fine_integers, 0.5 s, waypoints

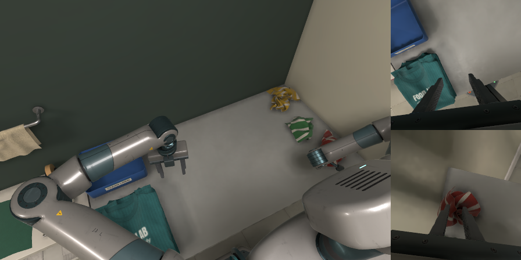R 367 -606 72, 13 -76 -64, -11 63 -77, 33. L 497 179 318, 0 0 -100, -26 -97 0, 70. Base. Camera 73 249 1119, 56 -23 -79, -42 -91 -4
36717,-60552,7186,-2335,27729,-12970,3337,49737,17910,31844,31140,-4142,-28,6982,0,0,0

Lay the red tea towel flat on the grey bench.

37124,-63761,6353,-2422,27704,-12928,3337,49719,17894,31847,31144,-4142,-34,6982,-2,1,-3
